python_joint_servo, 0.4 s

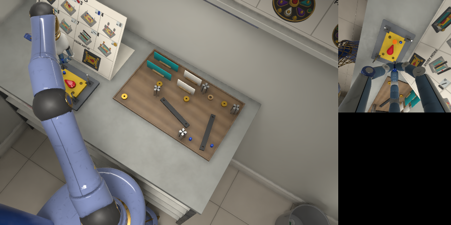R joints -59 49 -18 53 14 78 50, 440 469 1038, 1 1 -100, 99 -10 1, 7, tips 0 -11 146, 10 5 146, -10 6 146. Torso joints 564. Base. Camera 46 -154 2079, 38 15 -91, 52 -85 7
arm.servo_j([-1.033, 0.864, -0.316, 0.929, 0.243, 1.368, 0.881])
arm.gripper.move(0.007)
arm.move_thumb(0.000, -0.011, 0.146)
arm.move_index(0.010, 0.005, 0.146)
arm.move_middle(-0.010, 0.006, 0.146)
torso.move(0.564)
base.move(0.000, 0.000, 0.000)

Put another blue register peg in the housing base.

arm.servo_j([-1.130, 0.921, -0.356, 0.862, 0.288, 1.387, 0.963])
arm.gripper.move(0.000)
arm.move_thumb(0.000, -0.004, 0.142)
arm.move_index(0.000, 0.000, 0.140)
arm.move_middle(-0.001, 0.000, 0.140)
